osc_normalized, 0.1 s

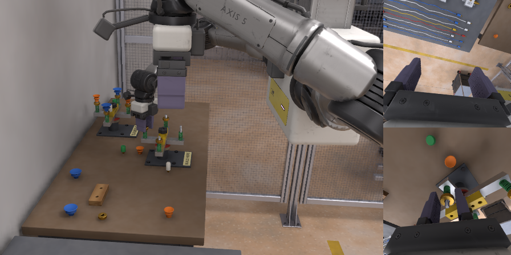R 478 -342 982, 0 0 -100, -57 -82 0, 31. L 380 440 1387, 0 0 -100, 0 -100 0, 94. Base. Camera 379 1058 1592, -5 -92 -40, -100 4 4

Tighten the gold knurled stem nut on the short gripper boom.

[0.000, 0.000, 0.000, 0.000, 0.000, 0.319, 0.34, 0.000, 0.000, 0.000, 0.000, 0.000, 0.000, -1.00, 0.000, 0.000, 0.000]
